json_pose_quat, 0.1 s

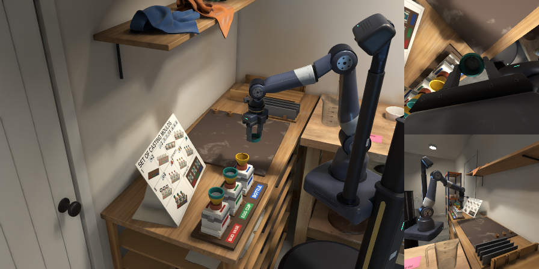R 336 315 198, 1 0 -100, 10 -99 1, 54. Base. Camera -743 1324 1050, 72 -49 -50, -57 -82 -1
{"arm": {"position": [0.336, 0.315, 0.198], "rotation": [0.002, 0.999, 0.052, 0.004], "gripper": 0.054}, "base": [0.000, 0.000, 0.000]}

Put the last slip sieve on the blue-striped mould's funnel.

{"arm": {"position": [0.309, 0.370, 0.208], "rotation": [-0.001, 0.995, 0.095, 0.002], "gripper": 0.044}}
